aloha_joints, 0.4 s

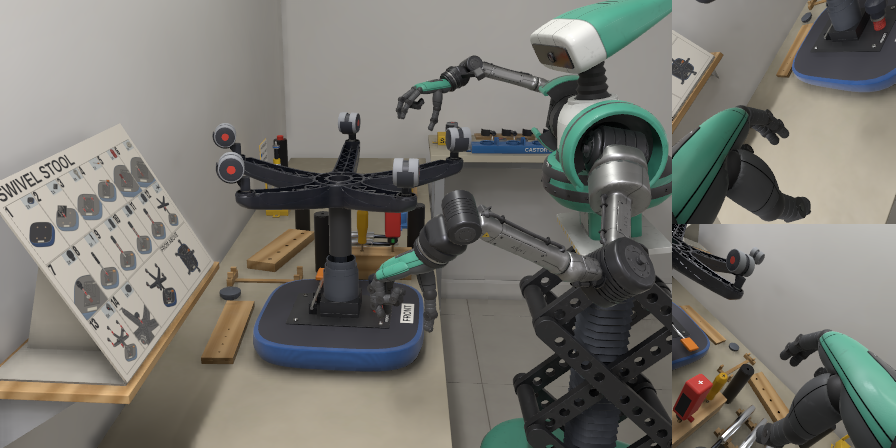R joints 103 113 -78 124 116 -47 -15, 419 -369 412, 34 24 -91, 84 35 40, 80, tips 15 -1 125, 24 94 126, 6 95 125, -10 41 66, -21 39 60. L joints 17 57 28 83 78 -96 -49, 439 542 259, 1 0 -100, -82 57 0, 72, tips 15 -3 124, 24 -90 125, 7 -90 125, -10 -40 66, -21 -39 59. Torso joints 248. Base. Camera 433 1600 777, 10 -94 -32, -99 -10 -2
[0.295, 0.994, 0.492, 1.453, 1.369, -1.668, -0.858, 0.75, 0.015, -0.003, 0.124, 0.024, -0.090, 0.125, 0.007, -0.090, 0.125, -0.010, -0.040, 0.066, -0.021, -0.039, 0.059, 1.795, 1.970, -1.359, 2.163, 2.031, -0.824, -0.260, 0.84, 0.015, -0.001, 0.125, 0.024, 0.094, 0.126, 0.006, 0.095, 0.125, -0.010, 0.041, 0.066, -0.021, 0.039, 0.060, 0.248, 0.000, 0.000, 0.000]

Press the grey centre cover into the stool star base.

[0.295, 0.995, 0.491, 1.453, 1.369, -1.668, -0.858, 0.75, 0.015, -0.003, 0.124, 0.024, -0.090, 0.125, 0.007, -0.091, 0.125, -0.010, -0.040, 0.065, -0.022, -0.039, 0.059, 1.674, 1.952, -1.334, 2.019, 1.796, -0.766, -0.046, 0.84, 0.015, -0.001, 0.125, 0.024, 0.094, 0.126, 0.006, 0.095, 0.125, -0.010, 0.040, 0.066, -0.022, 0.039, 0.059, 0.247, 0.000, 0.000, 0.000]
